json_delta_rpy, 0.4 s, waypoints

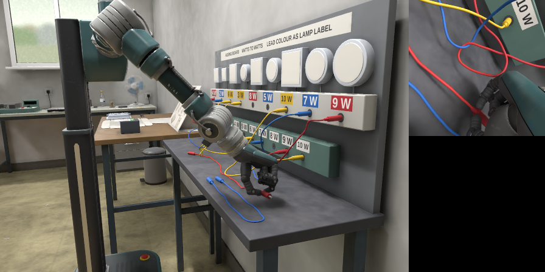R 425 -613 800, 7 -33 -94, 98 20 0, 1, tips 17 35 106, 18 57 108, 6 45 62, -10 42 56, -22 42 51. Base. Camera 125 -1269 1085, 22 96 -18, 97 -23 -3

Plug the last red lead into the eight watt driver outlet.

{"arm": {"position": {"x": -13.8, "y": 29.3, "z": 58.9}, "rotation": {"roll": -2.4, "pitch": 0.2, "yaw": 11.2}, "grip": 0.00, "thumb": {"thumb_x": 0.9, "thumb_y": 5.2, "thumb_z": -2.3}, "index": {"index_x": 1.0, "index_y": -5.5, "index_z": -3.2}, "middle": {"middle_x": 0.0, "middle_y": 0.0, "middle_z": -0.1}, "ring": {"ring_x": -0.2, "ring_y": 0.9, "ring_z": -0.4}, "little": {"little_x": 0.4, "little_y": 0.0, "little_z": -0.1}}, "base": {"forward": 0.4, "left": 0.0, "turn_left": 0.1}}
